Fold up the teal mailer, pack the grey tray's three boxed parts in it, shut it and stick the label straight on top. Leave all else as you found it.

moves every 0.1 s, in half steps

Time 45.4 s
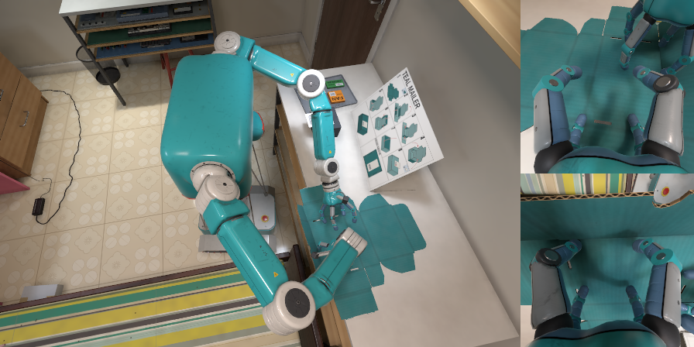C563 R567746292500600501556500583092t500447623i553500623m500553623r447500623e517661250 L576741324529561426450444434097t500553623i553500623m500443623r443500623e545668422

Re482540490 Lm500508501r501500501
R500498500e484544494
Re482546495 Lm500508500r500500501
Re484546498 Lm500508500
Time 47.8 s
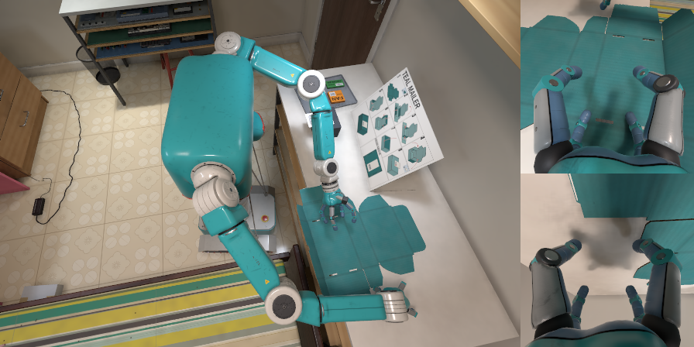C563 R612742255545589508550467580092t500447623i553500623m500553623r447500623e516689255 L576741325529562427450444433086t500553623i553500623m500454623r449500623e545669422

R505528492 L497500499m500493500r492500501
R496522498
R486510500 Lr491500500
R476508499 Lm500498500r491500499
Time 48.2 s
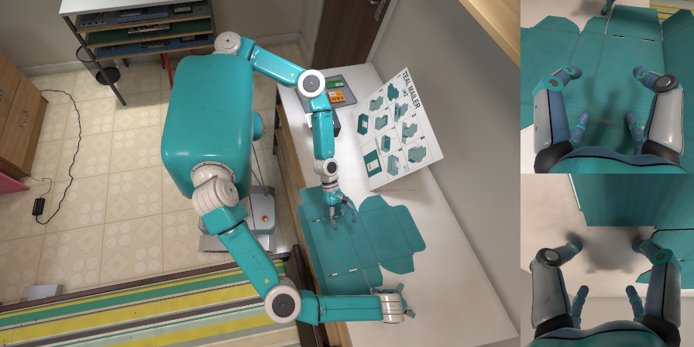C563 R611745255547588508549467580090t500449623i551500623m500553623r447500623e515691256 L576741325529561427450444434091t500553623i553500623m500449623r449500624e545669422

R472508497501504502500 L496502498
R473506496 Lm500497500
R476506496501504502500t500497500i503500500 Lr490500499
R476506496503506501500t500496500i504500500 Lr490500498
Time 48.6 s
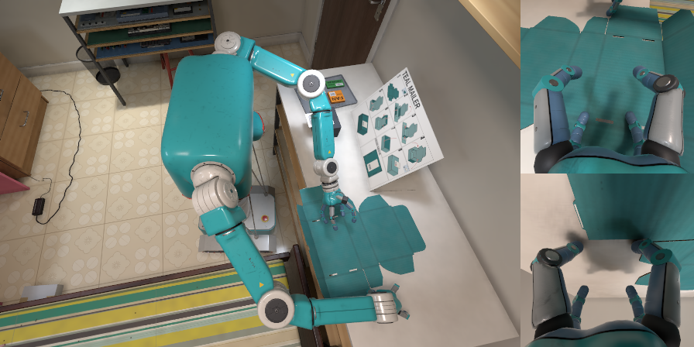C563 R608745254547588507551467579090t500450623i551500623m500553623r447500623e511691253 L576741325529561427450444433091t500553623i553500623m500449623r449500624e545669422

R477506494501506502500
R479496497501506502500t500495500i504500500 Lm500496499r490500498
R485472503t500495500 L497504499
R480446513t500498500i504500500 L497506499r491500499
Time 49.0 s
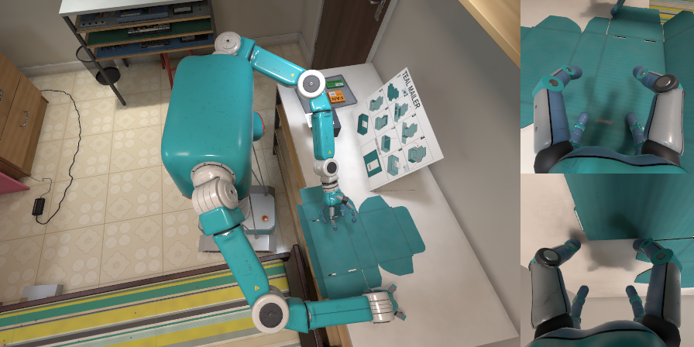C563 R604741254546588506555467577094t500445623i554500623m500553623r447500623e507690250 L576741324529561427450444434092t500553623i553500623m500448623r447500623e545669422

R464434528t500501500i501500500 Lm500497500
R440440539t500502500i499500500 L497508499
R427446545 L497510499
R417456549501498497500 Lr492500500
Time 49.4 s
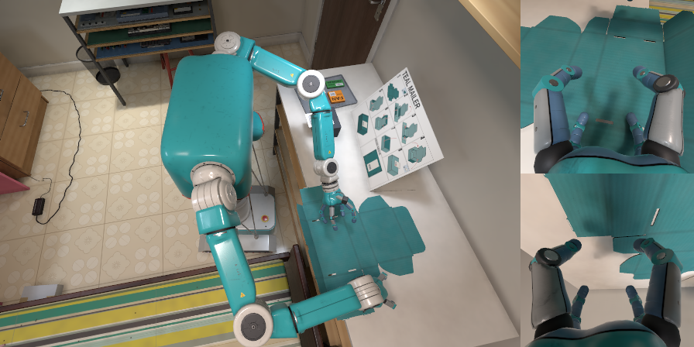C563 R591729263547588505554467577092t500447623i554500623m500553623r447500623e497682243 L576741324529561427450444434092t500553623i553500623m500448623r447500623e545669422

R411472551502496496500i499500500 L497512499m500496500
R407486551501496494500 L497514499
R404494551501496494500
R403498549501496494500 L497516499
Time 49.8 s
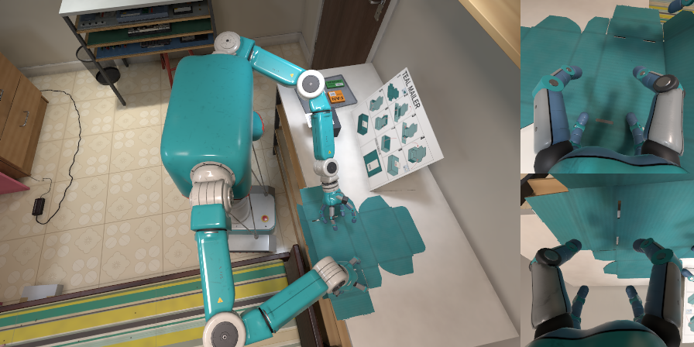C563 R570726274551586507550464579092t500447623i553500623m500553623r447500623e482673237 L576741324529561427450444434092t500553623i553500623m500448623r447500623e545669422

R403498549503496493500 L497518499m500496501
R404498551503494493500
R404498551501494494500 L497520499m500495501
R424500540502496496500 L497522499
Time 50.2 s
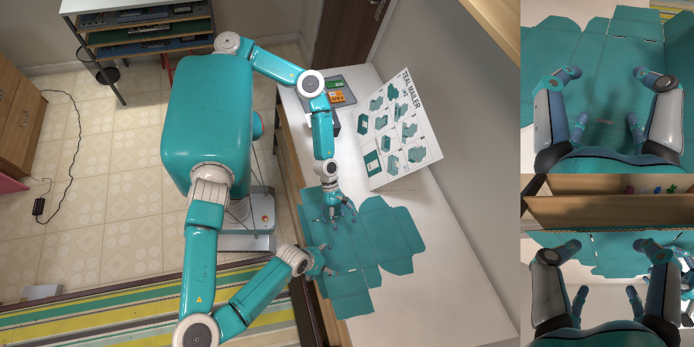C563 R549726285555583510545461580092t500447623i553500623m500553623r447500623e468663236 L576741324529561427450444433092t500553623i553500623m500448623r447500623e545669422

R461500521
R492500503500500500500 Lm500495500
hold
hold
Lm500494500r492500501
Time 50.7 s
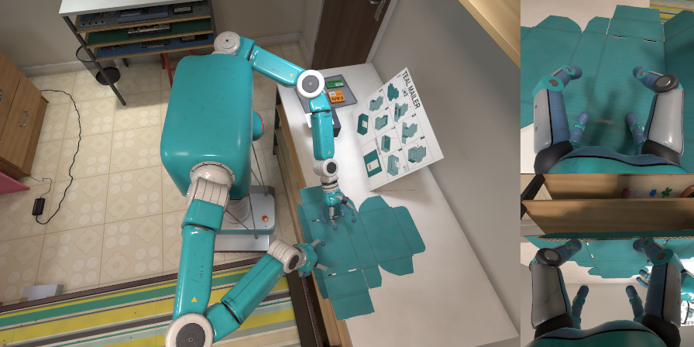C563 R547726287555583510545460580092t500447623i553500623m500553623r447500623e464663236 L576741324529561427450444433092t500553623i553500623m500448623r447500623e545669422

hold
R503502498
hold
Lr492500500
Lm500493500
hold
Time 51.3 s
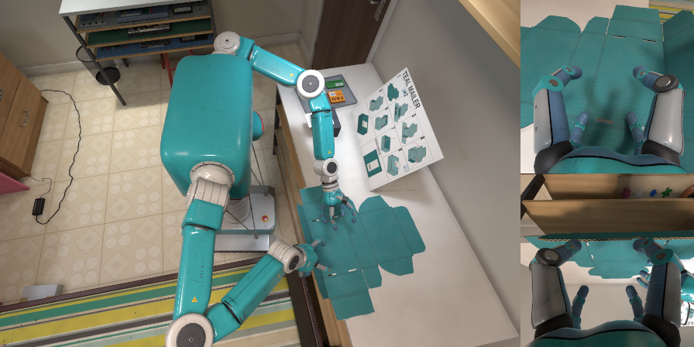C563 R547726287555583510545460580092t500447623i553500623m500553623r447500623e464663236 L575741324529561427450444434092t500553623i553500623m500448623r447500623e545668422

R502502499
R497518509502498489500 Lm500493499
R493534522505496475500
R499540527505498475500
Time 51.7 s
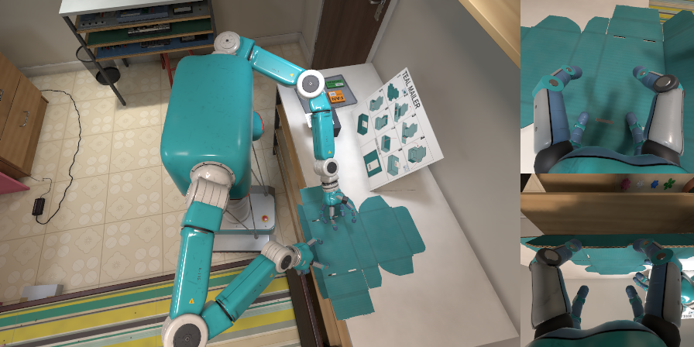C563 R546731290564576513539454580092t500447623i553500623m500553623r447500623e459671237 L575741324529561427450444434092t500553623i553500623m500448623r447500623e545668422

R512534526503498483500
R529518522502498492500 Lm500492499
R537504516
R540494510499500503500 Lr492500499
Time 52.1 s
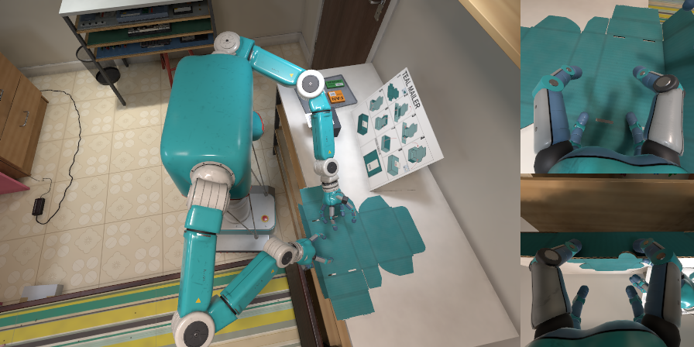C563 R552734294568572514536451579092t500447623i553500623m500553623r447500623e461685239 L575741324529561426450444434092t500553623i553500623m500448623r447500623e545669422

R542488509499500506500
R546488508498500508500
R546494508498500511500
R543502508498500511500t500501500i499500500 Lm500492500
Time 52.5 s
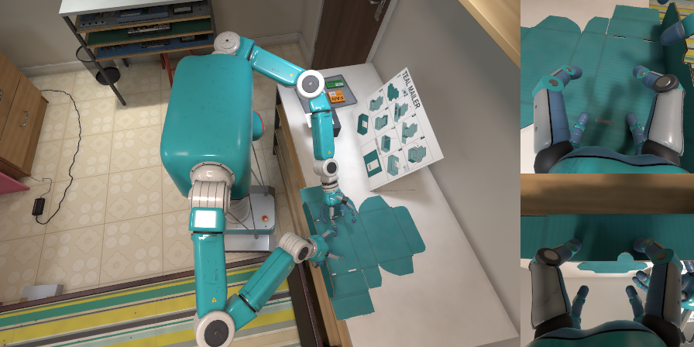C563 R561733296563577513539455580093t500446623i554500623m500553623r447500623e473687240 L575741324529561427450444434092t500553623i553500623m500448623r447500623e545669422

R542506509499500510500
R538510506499500510500 Lr492500500
R535514506498500508500
R524510504t500502501i496500501 Lm500491500
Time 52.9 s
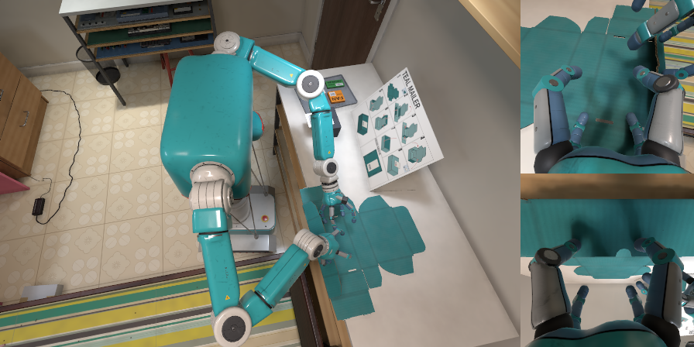C563 R568735298557581512542459581093t500446623i555500623m500553623r447500623e483690242 L575741324529561427450444433092t500553623i553500623m500448623r447500623e545669422

R510504501
Lr492500501
Rt500503500i495500501
Ri495500500
Lr491500500
Ri494500500
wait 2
R503500498
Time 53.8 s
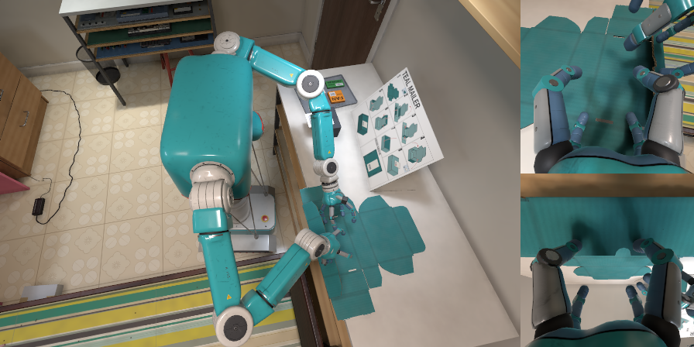C563 R568735298557581512542459581092t500447623i553500623m500553623r447500623e484691242 L575741324529561427450444434092t500553623i553500623m500448623r447500623e545669422

R492486495499500503500 Lm500490499
R478468493500500507500t500501500
R478456493498500516500
R484454494495500522500t500499500 L498518501
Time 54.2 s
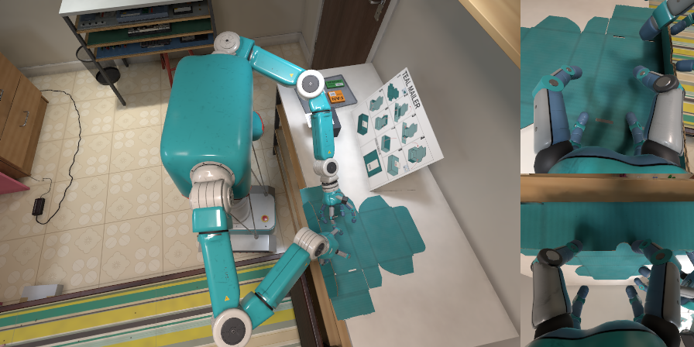C563 R564729297552585511544462581091t500448623i551500623m500553623r447500623e485685240 L575741324529561427450444434092t500553623i553500623m500448623r447500623e545669422

R501470490493500529500 L502492511497496502500
R512494485493500533500i502500500 L508462526493492504500
R517502486494500535500i503500500 L517448541485492510500r493500499
R516504487492500536500i503500500 L521456553478494514500m500503500r504500500
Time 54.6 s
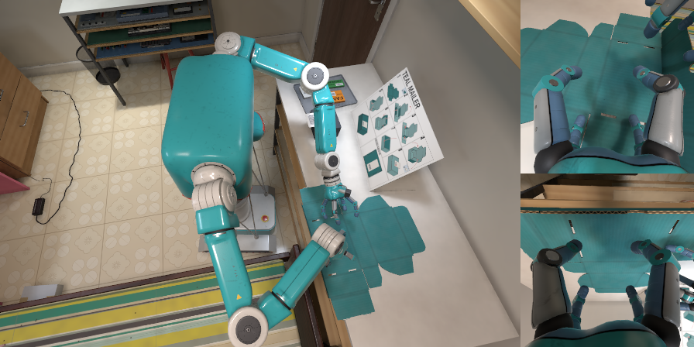C563 R565727294531595507551477583092t500448623i551500623m500553623r447500623e495681242 L577735329530559425455439435101t500553623i553500623m500439623r439500623e548666430

R517504486492500536500i502500500 L523474561474494519500m500507501r507500500
R518508488492500536500 L527482564473494520500m500508501r507500500
R513520491494500530500 L528490568473494520500m500505500
R507538496495500522500 L525498572473494520500
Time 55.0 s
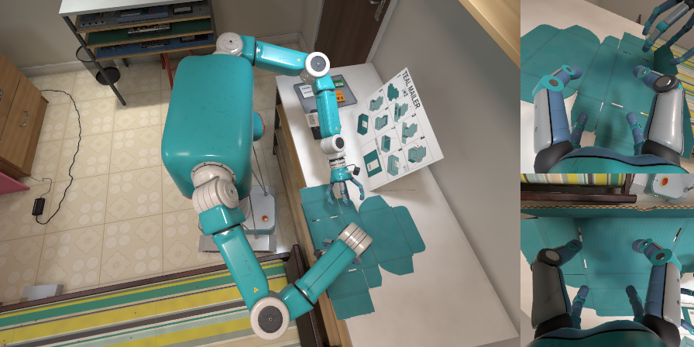C563 R569730291506600502555495583092t500448623i552500623m500553623r447500623e508683248 L583731343525547416468422446094t500553623i553500623m500446623r446500623e551675451

R500564500496500512500 L525504575471494521500
R495580503 L525506572473494520500
R495558503500500500500 L517504548482496512500
R497522499
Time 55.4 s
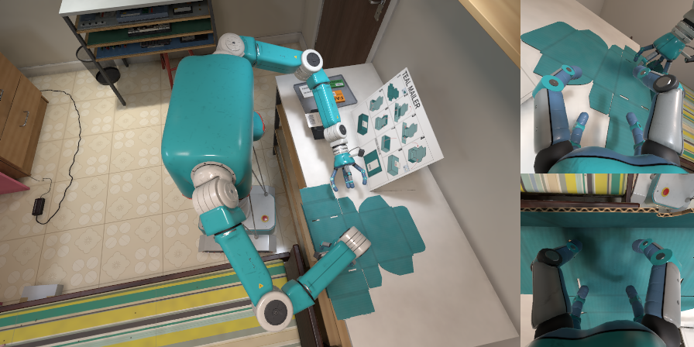C563 R568744292500600500555500583092t500448623i552500623m500553623r447500623e509689251 L588732357524535409481410461093t500553623i553500623m500447623r446500623e547684466

L498498501
R497498499
hold
hold
R497496499
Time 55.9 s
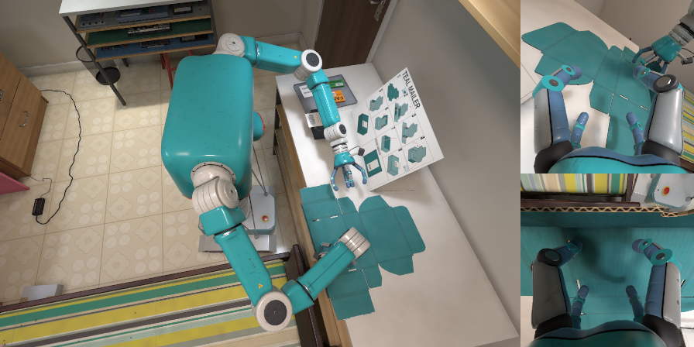C563 R568744292500600500555500583092t500448623i552500623m500553623r447500623e508689251 L588732357524534409481410461093t500553623i553500623m500447623r446500623e547685466

R497494502
hold
hold
hold
R497506499 L498502497
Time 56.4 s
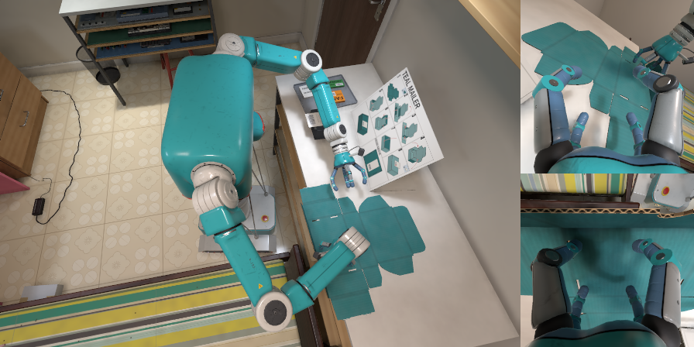C563 R568744292500600500555500583092t500448623i552500623m500553623r447500623e508689251 L588732357524534409481410461093t500553623i553500623m500447623r446500623e547685466

R494516499 L498506494
R494522499 L498508494
R497518499501498497500 L498508497
R494508499503498486500 L499508498
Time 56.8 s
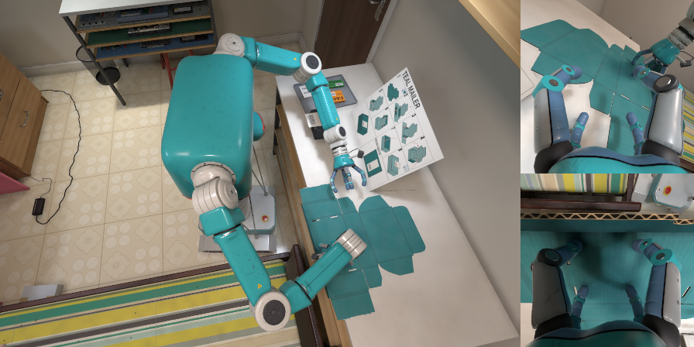C563 R568748292502600501554498584092t500448623i552500623m500553623r447500623e507691251 L588734356523534409481410461093t500553623i553500623m500447623r446500623e547686464

R492498498506500472500 L498508497
R491494497507502467500 L497508495
R491496497507500467500 L498506494
R494498499506500480500t500499500 L501502497
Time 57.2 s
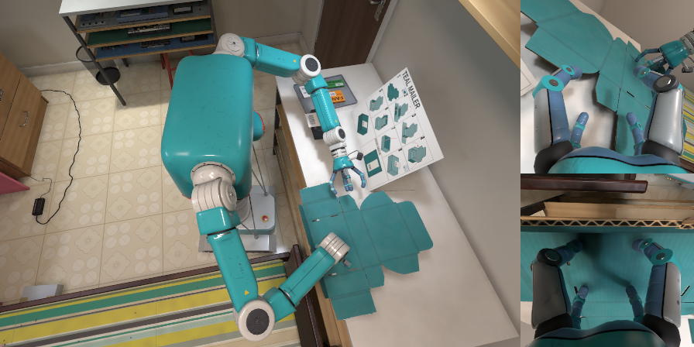C563 R566747291524597505552483583091t500448623i553500623m500553623r447500623e497690246 L588736355523534409481410461093t500553623i553500623m500447623r446500623e546688463

R497498499502500492500i501500500 L500500500
hold
hold
hold
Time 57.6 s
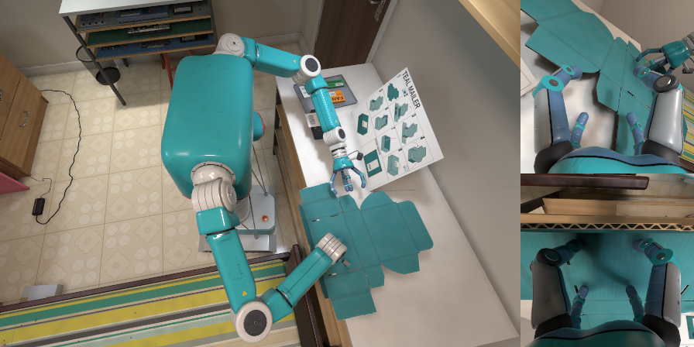C563 R566747291525597505552482583092t500447623i553500623m500553623r447500623e496690245 L588737355523534409481410461093t500553623i553500623m500447623r446500623e546688463

L505498471
L511498440
L511496426
L511498433e499490422
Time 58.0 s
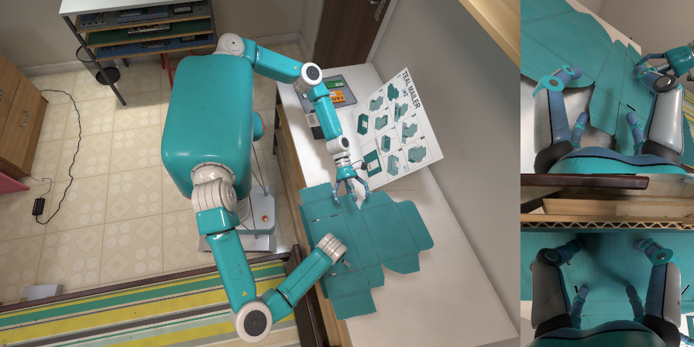C563 R566747291525597505552482583092t500447623i553500623m500553623r447500623e496690245 L590737343523534409481410461093t500553623i553500623m500447623r447500623e547688452

L511496440
Rt500499499 L509498444
Ri499500500 L508500447
R500502500501500502500 L506496451
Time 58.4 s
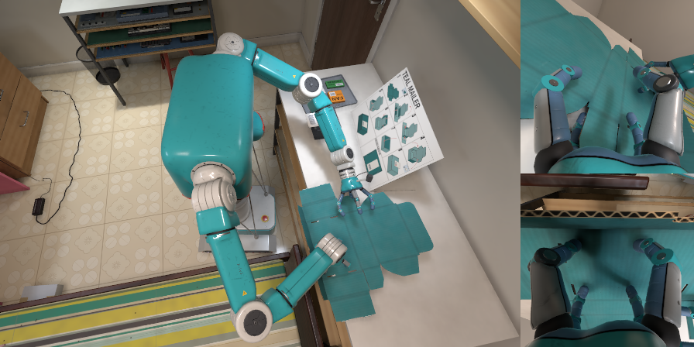C563 R566747291525597505552482583093t500446622i553500623m500553623r447500623e495690245 L593737332523534409481410461093t500553623i553500623m500446623r447500623e545686436

R501502502498500511500i499500500 L503496467
R504502502495500522500t500501501
R507502503495500525500
R506506501495500525500 Lm500501501
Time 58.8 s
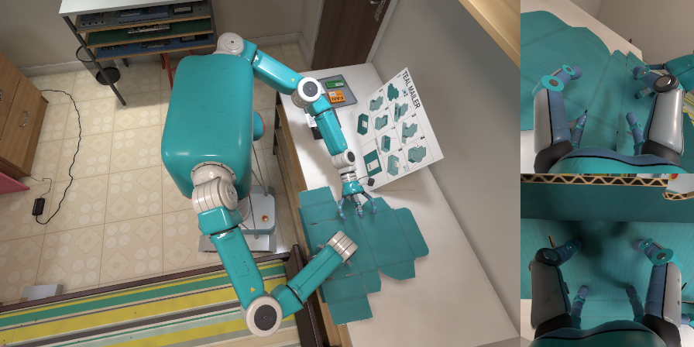C563 R567748291510599502554492584093t500446623i553500623m500553623r448500623e502690248 L593737329523534409481410461094t500553623i553500623m500446623r447500623e543686431

R503510501495500522500
R501514502497500517500r499500500 L497496499
R500514500499500510500 L492494498503506486500m500504500
L483494497507510474500m500506500
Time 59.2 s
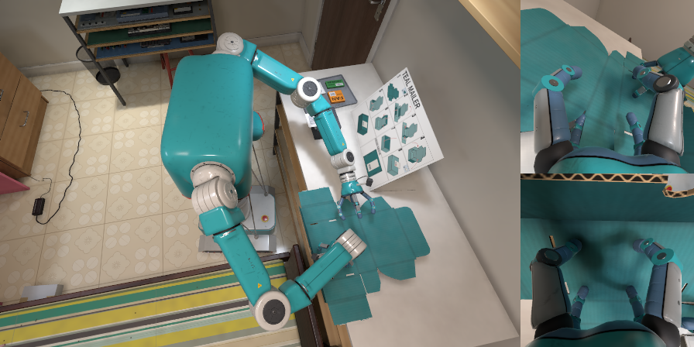C563 R568749292501600500555499584092t500447623i553500623m500553623r448500623e507691251 L592737329523534409477411461097t500553623i553500623m500443623r447500623e543686431

L480494494509508466500
L480494494509502463500m500509500
L480490494509498463500m500511501
Rm500501500r498500501 L478488493508498464500m500512501
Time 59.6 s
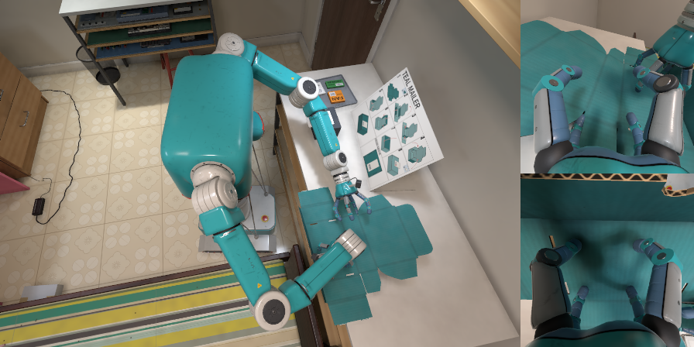C563 R568749292501600500555499584093t500447623i553500623m500553623r448500623e507691251 L588736328531533411451425455098t500553623i553500623m500442623r447500623e543691436

Rt500501500i499500501 L478488495508500464500m500513501
L477492494506502462500m500514501e487530513
L475494495506506462500m500514500e488524510
L472494494505508463500m500514500e489520509
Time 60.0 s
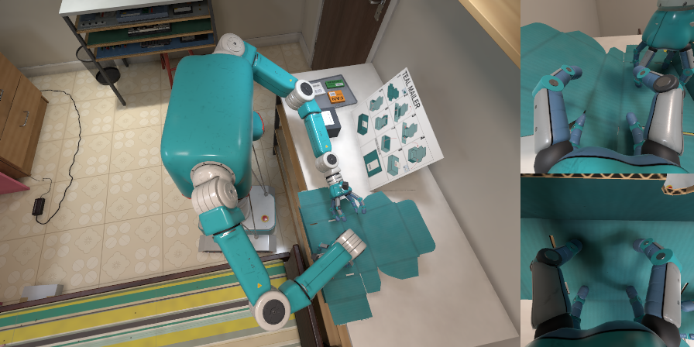C563 R568748291501600500555499584092t500447623i554500623m500553623r448500623e507691251 L584735328537528412432444453096t500553623i553500623m500444623r447500623e540698439

Rr497500501 L471494493505510463500m500515500e493514507
L471496493508512464500e498506504
L473498491510514465500e501498502
Rr496500501 L473498489511512466500m500515500
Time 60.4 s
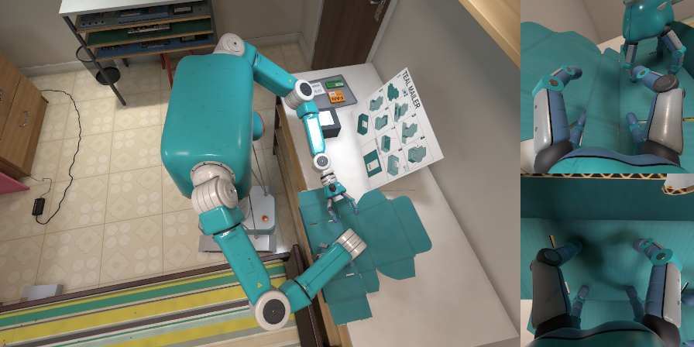C563 R568748291501600500555500584092t500447623i553500623m500553623r448500623e507691251 L579735327538524410417467456094t500553623i553500623m500445623r447500623e540699441

L475500488510510465500
L475500488510508465500e503492491
Rr496500501 L477506491510506467500e502494489
Rr496500501 L480512491506504472500m500512501e498500489
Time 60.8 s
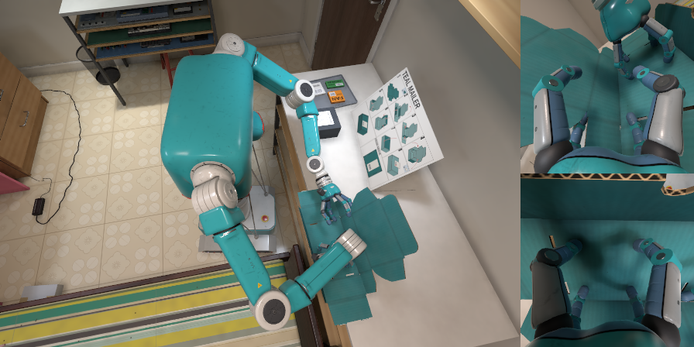C563 R568748292500600500555500584092t500447623i553500623m500553623r448500623e508691251 L576735326540521411410492458090t500553623i553500623m500449623r447500623e540698440

Rr495500501 L484520494504502481500
L488526493504502488500m500510501
Ri499500500 L491522494503502493500r494500499
Lm500509500r488500499
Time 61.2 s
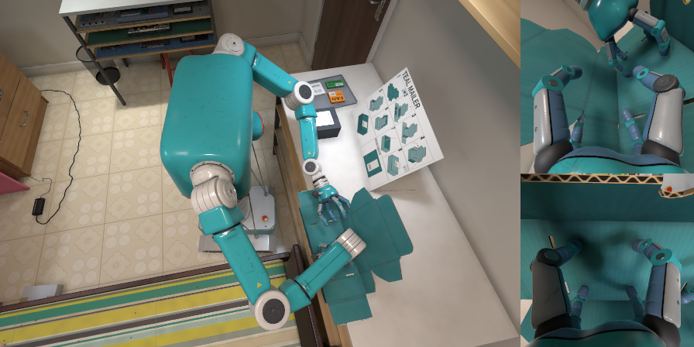C563 R567748292501600500555500584092t500447623i552500623m500553623r447500623e508691251 L574737326541519411409501458090t500553623i553500623m500450624r459500624e540698438

L495514496m500508500r484500499
Lr481500498
R499514498 L495512496r479500498
R499516498 L495500496m500507500r477500497
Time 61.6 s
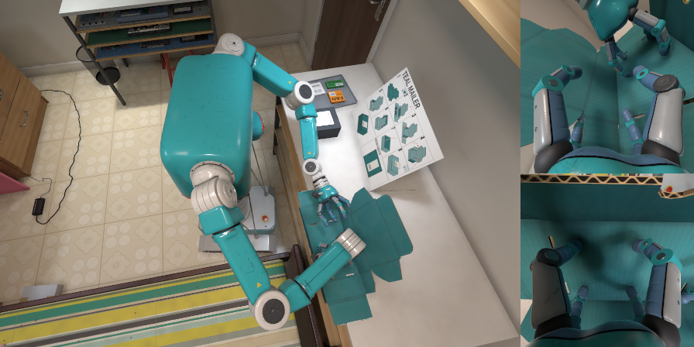C563 R567748292501600500555500584092t500447623i552500623m500553623r447500623e508691251 L574737326541520411409501458090t500553623i553500623m500450624r458500624e540698438

R499518498i500500501 L495490496r475500496
Ri500500501 L489488490m500506500r476500496
Rr495500500 L485496484r480500496
Ri500500501 L481504479m500505500
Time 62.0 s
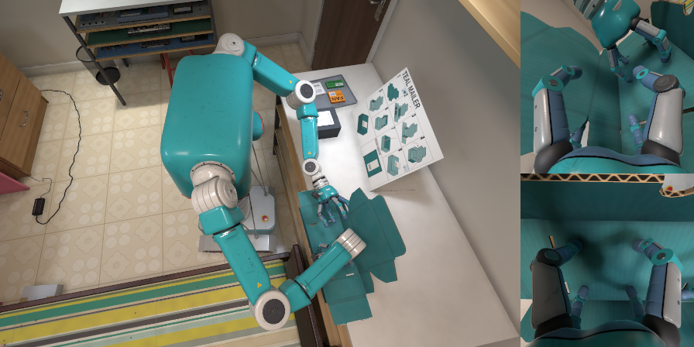C563 R567748292501600500555500584092t500447623i553500623m500553623r447500623e507691251 L573735324542519411409501458090t500553623i553500623m500449624r443500623e541696437

L482514480
R499518498501500502500 L485524484m500505500r489500497
L488532489m500505500r490500497
L490530492m500505500
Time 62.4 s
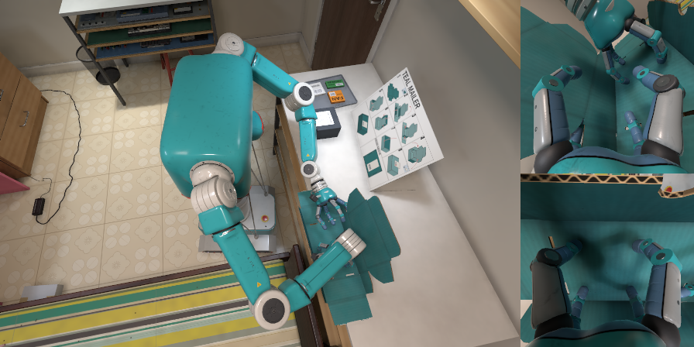C563 R567748292501600500555500584092t500447623i552500623m500553623r447500623e508691251 L572736322542519411409502458091t500553623i553500623m500448623r451500624e540697435

Ri501500501 Lm500505500
Lr478500496
Ri502500501 Lm500505500r476500496
R499512496t500496500i506500501m500504500r492500500 Lt500499500i499500500m500503500r491500499
R499480484501498502500t500487500i517500500m500512500r482500499 L491518494497502499500t500497500i498500500m500505500r486500499
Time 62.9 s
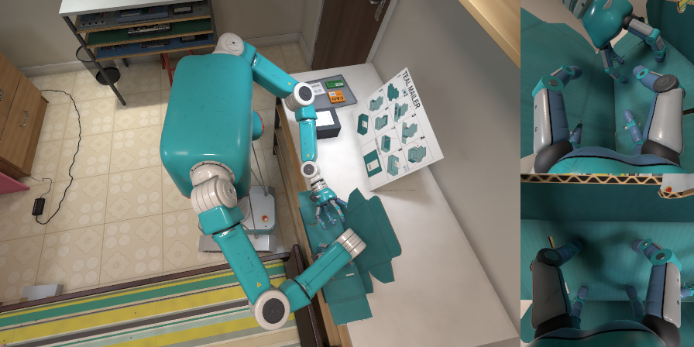C563 R567748292500600500555500584093t500447623i552500623m500553623r447500623e508691251 L572737322541520411409502458092t500553623i552500623m500447623r455500623e540697435

R496444469501494502500t500482500i527500497m500519500r472500496 L491518494498502497500r484500499
R498430461504486499500i518500498r483500498 L490516495497500495500m500507500r480500498
R500442460506478498500t500492499i506500499r496500500 L489516498497500495500m500508500r478500497
R500460457509470499500i498500501r505500502 Lr476500497
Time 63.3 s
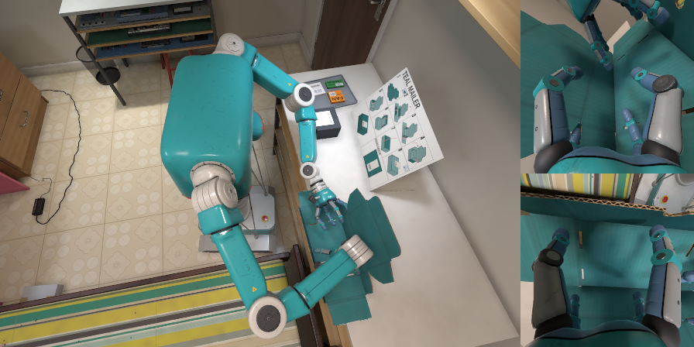C563 R567737285500600503546498589126t500429623i576500622m500573623r422500621e505683247 L572737322542520411409506458091t500551623i551500623m500446623r458500624e539697434

R502470456509464499500t500499500r505500502 Lm500509500r475500496
R502474456509462499500 Lr473500495
R502476456509464499500 Lm500509500r472500495
R502476456509464499500 Lm500509500r471500494
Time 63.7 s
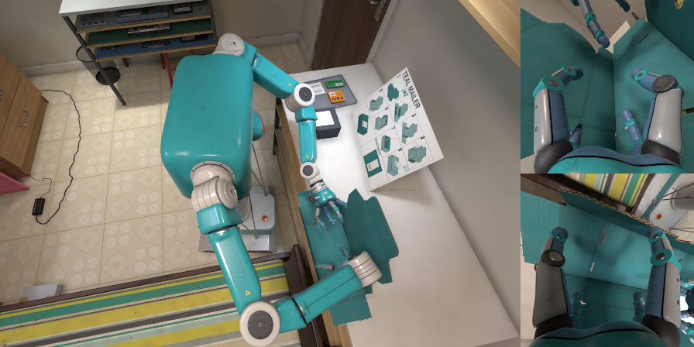C563 R567731275499600509521491597126t500427623i573500623m500573623r427500623e501678243 L572737322542520411409506458089t500550623i551500623m500448623r457500624e540697434

R505476456509462499500 Lr469500493
R511478455509462499500 Lm500509500r468500493
R516482451510462501500 Lr467500492
R519486449512462500500 Lm500509501r466500492
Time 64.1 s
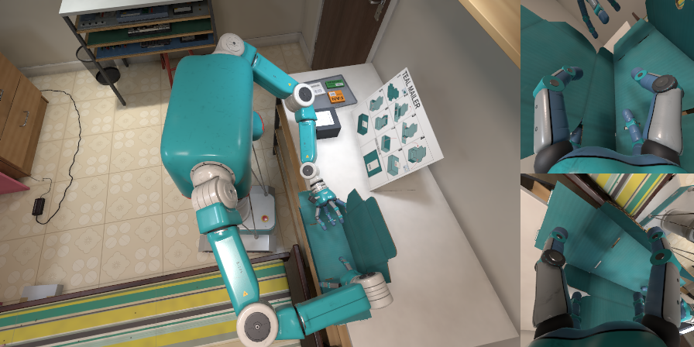C563 R569726266496599515493484599126t500427623i573500623m500573623r427500623e501675243 L572737322542519411409506458088t500550623i551500623m500449623r456500624e539697434

R522488450511462498500 L490518499497502499500r465500491
R525490450509464499500 Lr464500491
R527492454507466500500 Lr464500490
R531506468506472498500 Lm500507500r463500489
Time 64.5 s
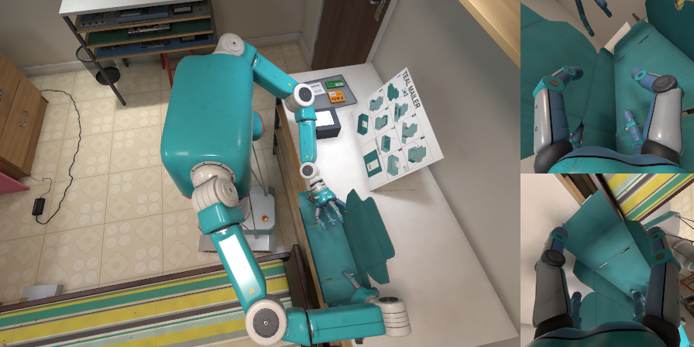C563 R574724256491597521467477592126t500427623i573500623m500573623r427500623e507675245 L572737322542519411409506459087t500550623i551500623m500450623r455500624e539697434

R533522485504478499500 Lr463500489
R530542502 Lr462500488
R525556512500496500500 Lm500506500r462500488
R514562515 Lr461500487
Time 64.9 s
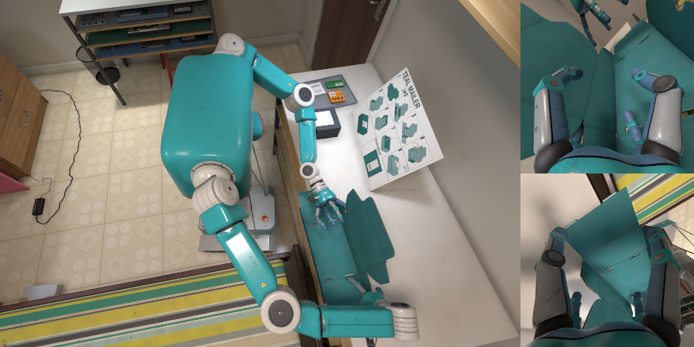C563 R580730255489597522458475587126t500427623i573500623m500573623r427500623e514679251 L572737322542518411409506459087t500550623i551500623m500450623r454500624e539697434

R503558512
R480536506499498498500
R460512500 L491522501
R451500498500498500500 Lm500505499r461500487
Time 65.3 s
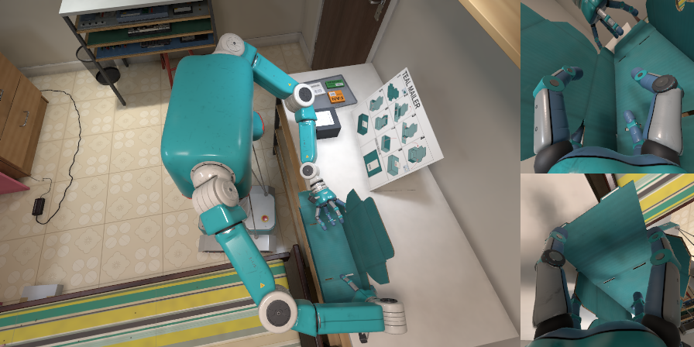C563 R578740257489597522457476587126t500427623i573500623m500573623r427500623e511683249 L572737322542518411409506459087t500550623i551500623m500450623r453500624e539697434

R452500500501500502500
R462500508501508502500
R473500513500518500500r502500501 Lm500503500r461500487
R480500520500526500500 Lm500502500
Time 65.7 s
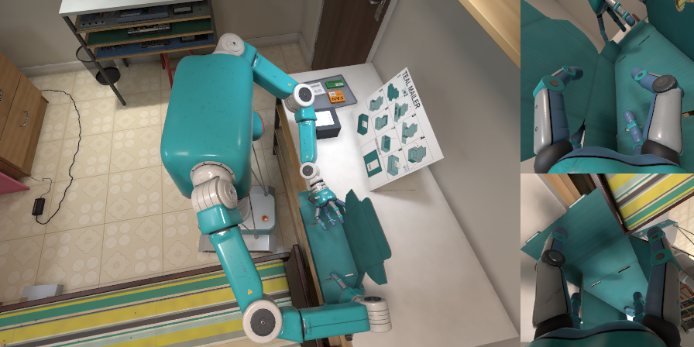C563 R568740259491597522462476589126t500427623i573500623m500573623r425500622e502682245 L572736321542518411409507459085t500550623i551500623m500452623r452500624e539697434

R485498521501530502500r503500501
R493498514501520502500 Lm500501500
Rr504500501 Lr460500487
hold
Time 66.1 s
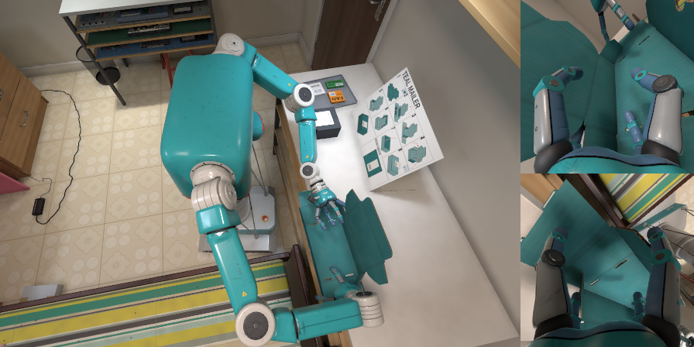C563 R566740262494597523476476594126t500428623i573500623m500573623r426500623e498682243 L572736321542518411409507459086t500550623i551500623m500451623r452500624e539697434

Rr503500502 Lm500501500
hold
hold
R501502497
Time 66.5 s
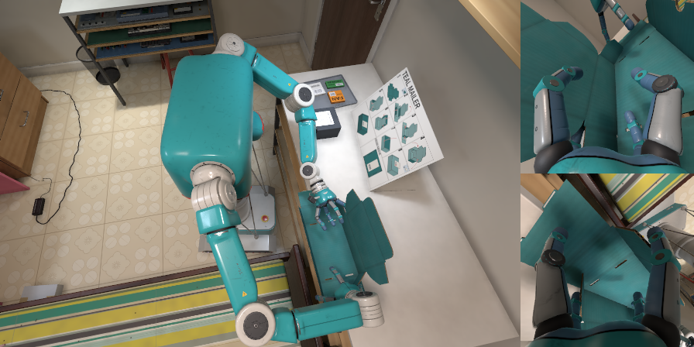C563 R566740262494597523476476594126t500428623i573500623m500573623r427500623e498682243 L572736321542518411409507459087t500550623i551500623m500450623r451500624e539697434

R502504496r503500501 L492524503m500501501
Rr503500501
hold
hold
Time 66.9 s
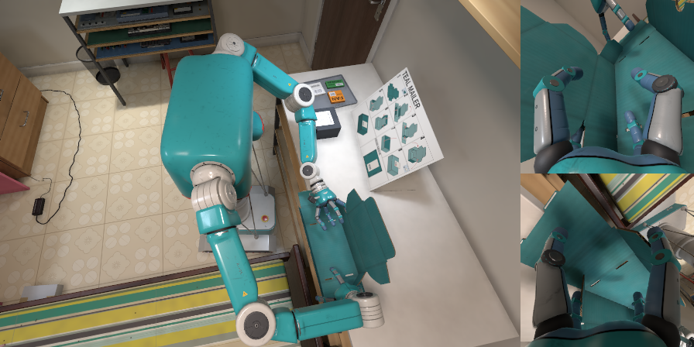C563 R567741262493597523476476594126t500428623i573500623m500573623r428500624e499682244 L572736321542518411409507459088t500550623i551500623m500448624r451500624e539697434

R504500502t500508500i491500500m500491500r500500499
R507500503t500512500i487500500m500488500r499500499 Lm500503500r462500487
R509500503500502500500t500511500i488500500m500489500
R509498503t500508500i504500500m500490500r499500500
